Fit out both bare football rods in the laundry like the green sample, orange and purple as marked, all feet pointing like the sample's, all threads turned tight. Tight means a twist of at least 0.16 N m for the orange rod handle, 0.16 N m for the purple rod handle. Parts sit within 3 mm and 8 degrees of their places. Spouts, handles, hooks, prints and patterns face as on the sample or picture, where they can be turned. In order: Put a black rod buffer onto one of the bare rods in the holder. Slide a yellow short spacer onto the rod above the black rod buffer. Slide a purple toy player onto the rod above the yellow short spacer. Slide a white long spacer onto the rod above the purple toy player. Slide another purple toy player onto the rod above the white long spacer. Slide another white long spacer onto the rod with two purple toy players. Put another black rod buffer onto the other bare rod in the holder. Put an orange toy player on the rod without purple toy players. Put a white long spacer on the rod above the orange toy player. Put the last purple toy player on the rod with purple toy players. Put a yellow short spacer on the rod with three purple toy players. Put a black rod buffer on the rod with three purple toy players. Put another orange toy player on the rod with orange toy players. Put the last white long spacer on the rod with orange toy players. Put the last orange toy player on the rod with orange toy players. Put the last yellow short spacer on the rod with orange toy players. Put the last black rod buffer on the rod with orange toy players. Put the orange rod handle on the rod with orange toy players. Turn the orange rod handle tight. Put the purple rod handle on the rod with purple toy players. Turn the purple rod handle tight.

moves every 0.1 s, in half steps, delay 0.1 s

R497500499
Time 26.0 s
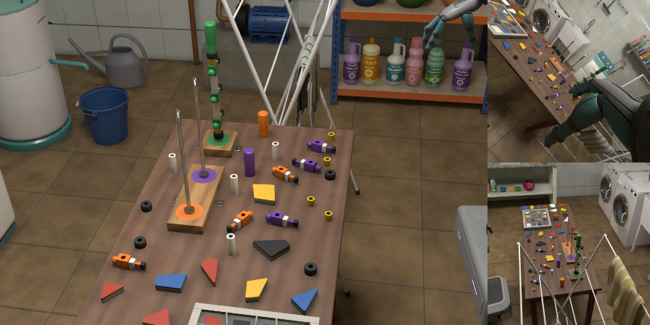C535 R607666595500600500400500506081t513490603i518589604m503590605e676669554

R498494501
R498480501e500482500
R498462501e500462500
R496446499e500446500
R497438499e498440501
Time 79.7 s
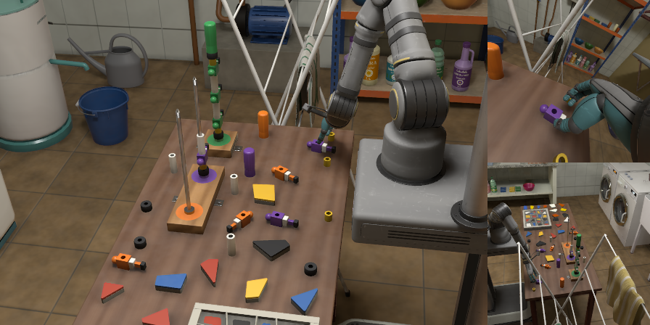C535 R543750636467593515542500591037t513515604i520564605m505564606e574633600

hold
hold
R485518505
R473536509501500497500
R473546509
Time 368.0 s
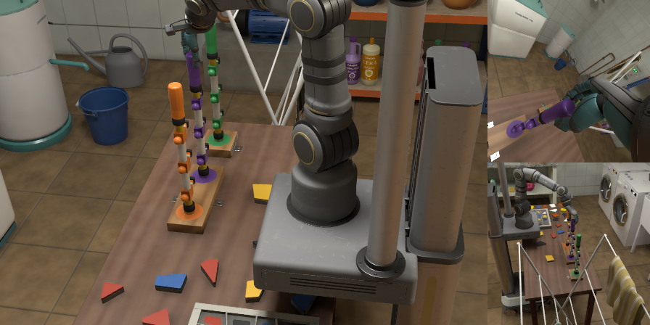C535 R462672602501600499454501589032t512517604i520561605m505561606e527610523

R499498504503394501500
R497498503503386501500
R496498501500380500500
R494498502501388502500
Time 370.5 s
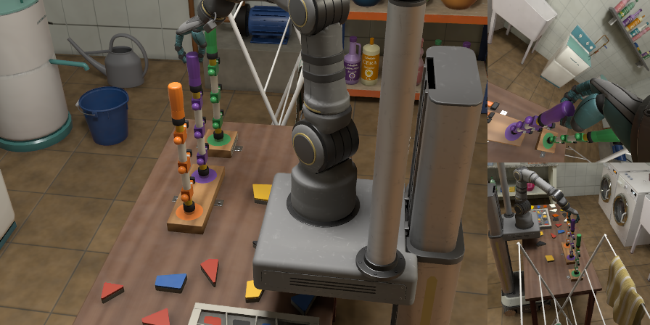C535 R461672603499600500413499549019t504523603i522554605m507557606e526611527

Rt505505499i499497499m501497499
R501498502t499500500i500499500m501501500
R500498500499502498500t499499500i500501500m501502500
Rt499499500m501502500
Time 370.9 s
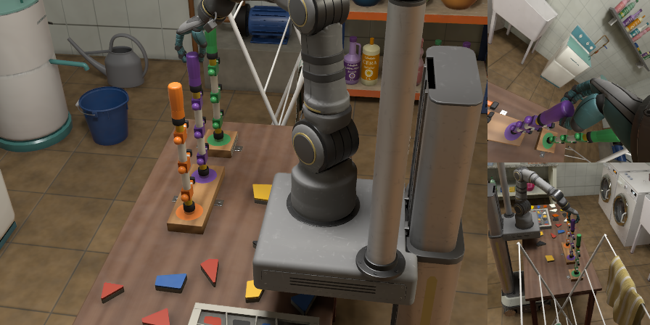C535 R461671603499600500413499549022t504522604i522555605m507558606e526611527

R500496500t500498500i500502500m501502500
R501494502t502494500i500505500m501505500
R498488501t505490500i499511499m499509499
R498482501t506486501i498515500m498513500
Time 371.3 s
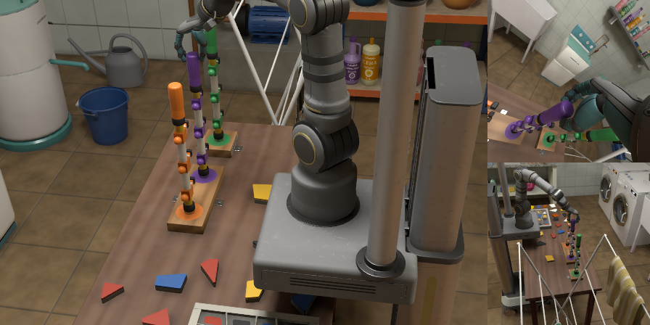C535 R462671603500600500413500549030t505518604i523559605m508562606e526611527

R498472501t506486501i498515500m498513500
R500458500m498508500
R500432500i499504500
R500412500t501498500
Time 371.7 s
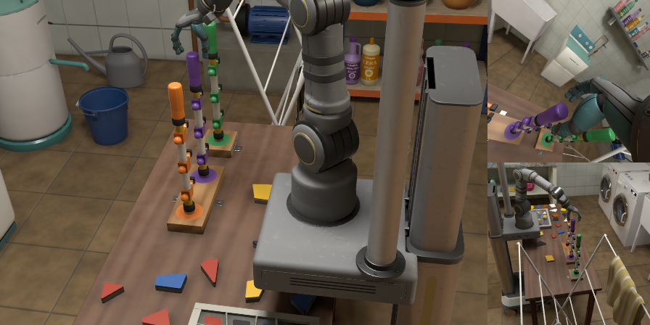C535 R462665603500600500413500549059t511504605i521575605m506575606e527610526

R498412501t501500500
R498430501
R498458501
hold
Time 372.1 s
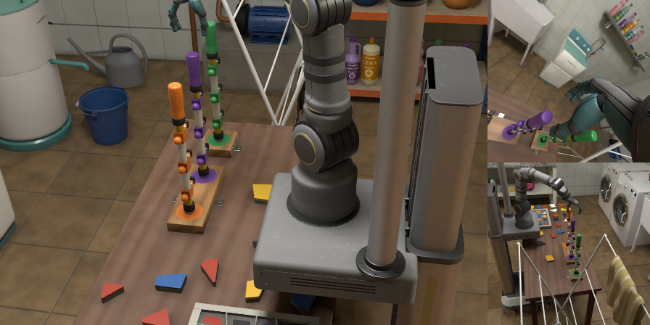C535 R462651603500600500413500549060t512503605i520575605m506575605e527610526

hold
hold
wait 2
R498516501500492500500t500505500i500495500m500494500
R498534501500484500500t500510500i500489500m500489500
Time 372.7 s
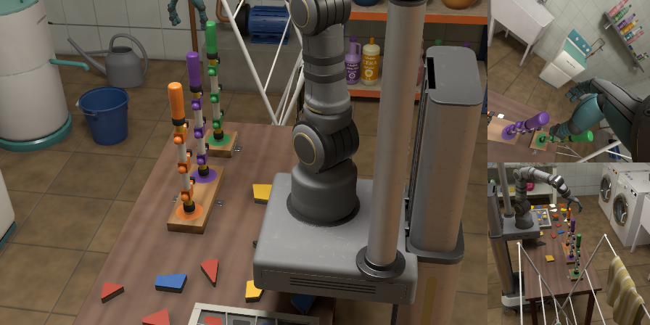C535 R462650603500600500412500548058t512504605i520575605m506574605e526610526

R499560503500474500500t500511500i500489500m500489500
R499576503500468500500t500505500i500498500m500498500
R498582501500468500500t501517497i499492499m500492498
R498578501500474500500t500502500i500498500m500498500
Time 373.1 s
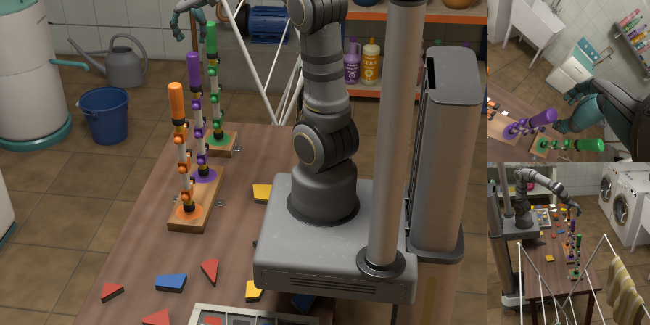C535 R462660603500600500406500535041t512513605i520566605m506566606e525611528

R498562501500484500500t501509498i500493499m500493498
R500546500500492500500t500495501i500501501m500502501
R500526500i500502500
Rt500494501m500503501
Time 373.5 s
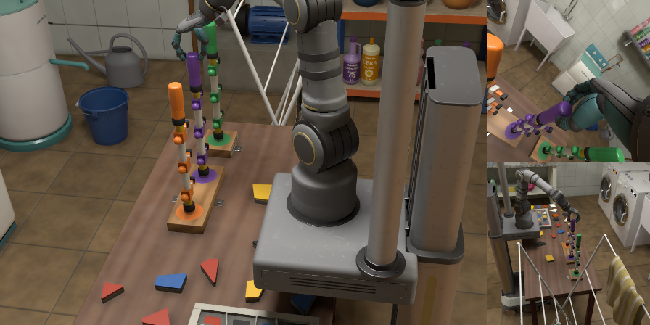C535 R462671603500600500403500525033t513517604i520562606m506563605e524611531

Rt500497500i500501500
Rt500499500
hold
Rt500503500i500497500m500497500
Rt500509500i500492500m500491500
Rt500505500i500495500m500496500
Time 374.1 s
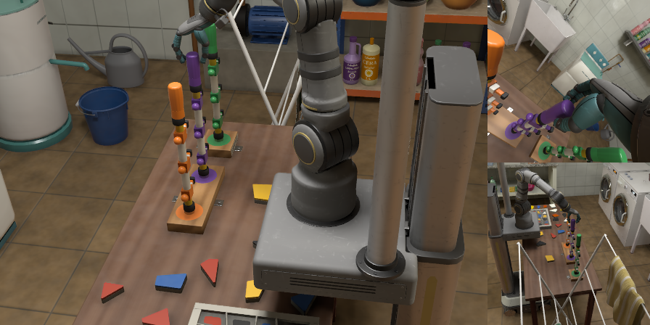C535 R462672603500600500403500525031t513517605i520561606m506561605e524611531

Rt501511498i500494499m500495498
Rt502524492i499489496m499490495
R498500501500502500500t504536484i498482494m499483493
Rt504536483i497482494m499483493
Rt504536482i497481493m499483493
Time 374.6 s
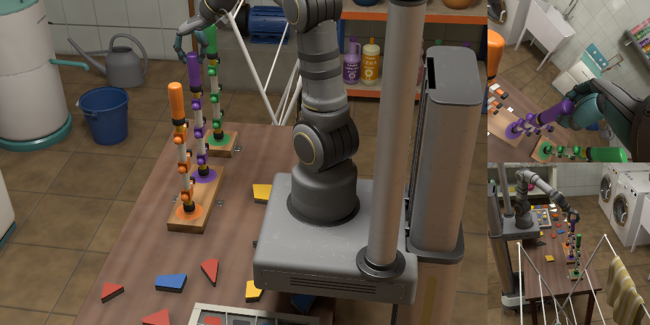C535 R462672603500600500403500526021t513523604i520557605m505556604e524611531

R496498501499504498500
R496498501500516500500
R496498501500530500500
R496498501500544500500
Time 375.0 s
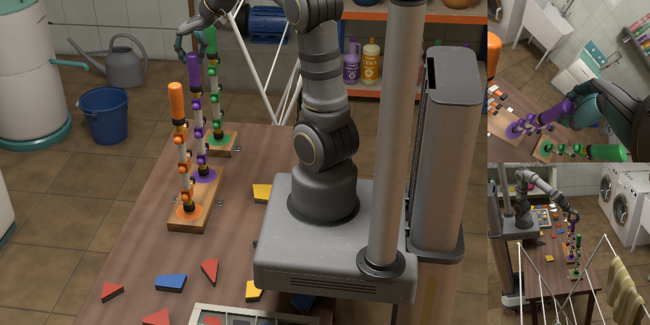C535 R462672603500600500405500531021t512523604i519556605m504556604e524611531

R497498503500552500500
R497498503500550500500
R499498504503544501500t511536482m500482492
R500498506502530499500
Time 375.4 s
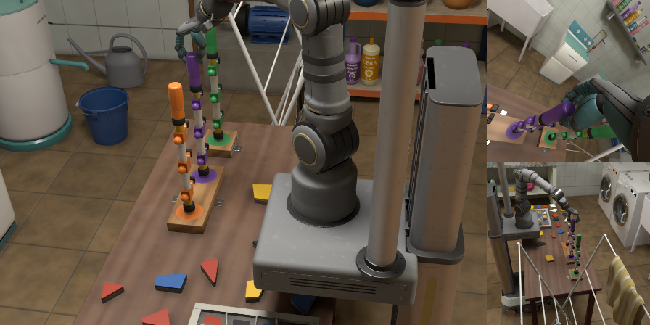C535 R461672602500600500419500558020t505523603i520554604m504557605e527610526

hold
R500498506500506500500t516536482i497484494
hold
Rt517536481
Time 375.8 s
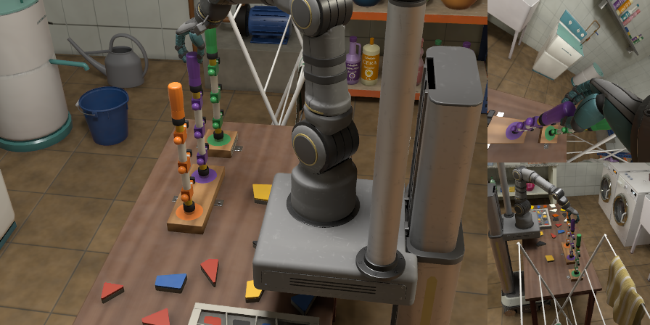C535 R461672602500600500422500563019t504523603i520554604m504556605e527610525

Rt514528489i498488496m500486494
R502496506t505510498i499496499m500495499
Rt500499500i500501500m500501500
Rt500499500i500501500m500501500
Rt500499500i500502500m500502500
R501496504t500499500i500502500m500502500
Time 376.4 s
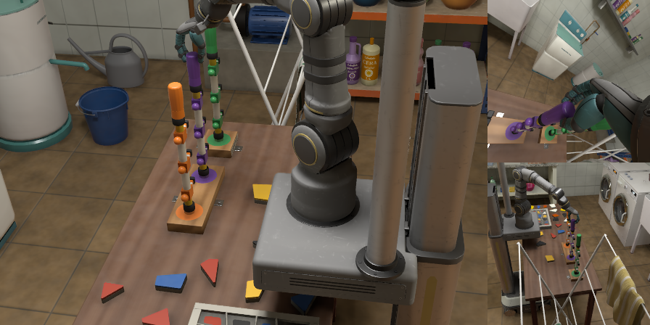C535 R461671603500600500423499563023t504521604i521556605m504558605e527610525

R499494503t502494500i499505500m500506500
R498490501t505489500i500513500m500511500
R498482501t506485500i499517500m501515500
R498470501t506486501i500515500m501514500
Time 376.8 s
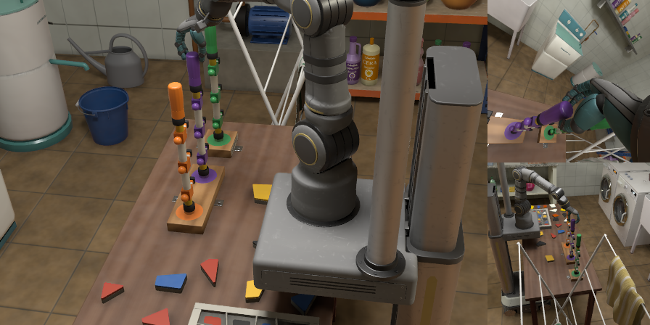C535 R461670603500600501423500564039t507514604i520565605m504566605e527610525

R500456500t504491501i500507500m501508500
R500432500m501502500
R500414500t502499500
R498414501
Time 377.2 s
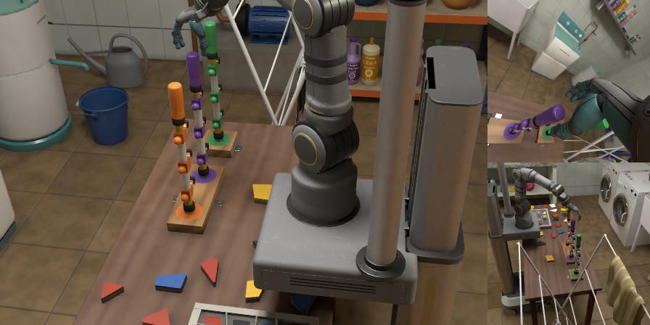C535 R461661603500600501423499564060t512503605i520575605m505576605e528610524

R498430501
R498458501
hold
hold
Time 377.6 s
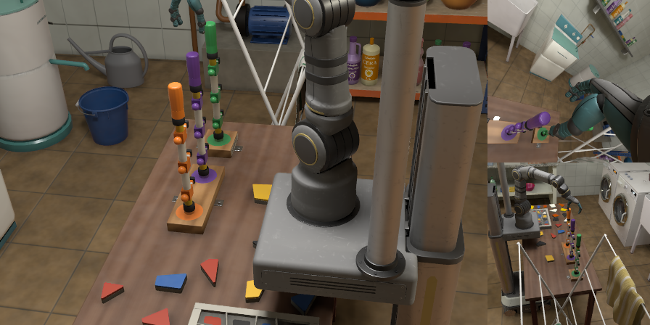C535 R461650603500600501423500564060t513503604i520575605m506575605e528610524

hold
hold
hold
hold
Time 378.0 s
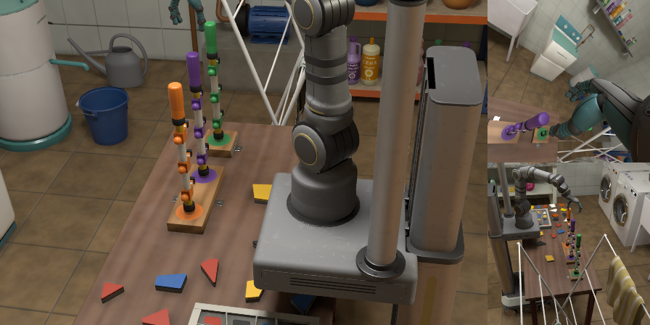C535 R461650603500600501423500564060t513503604i520575605m506575605e528610524

hold
hold
hold
hold
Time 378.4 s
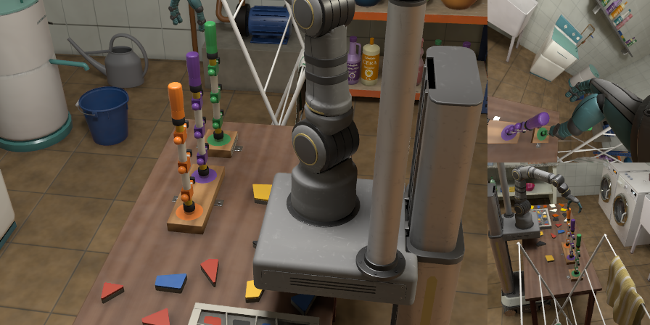C535 R461650603500600501423500564060t513503604i520575605m506575605e528610524

done
